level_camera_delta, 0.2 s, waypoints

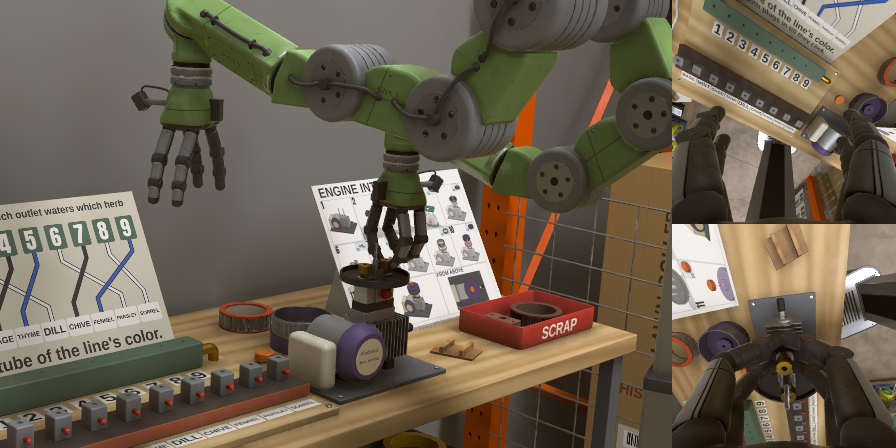R 121 444 1817, 0 100 1, 62 1 -78, 0, tips 18 -8 143, 18 5 142, -18 15 146, -18 -16 146. L -201 305 1616, 0 100 0, 31 0 95, 126, tips 18 74 147, 18 -74 147, -18 -74 147, -18 74 147. Base. Camera 635, 1 21 98, 100 -5 0

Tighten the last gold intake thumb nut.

R503499491500564500509t500494502i500508503m500498499r500503499 L499500500 B500500500
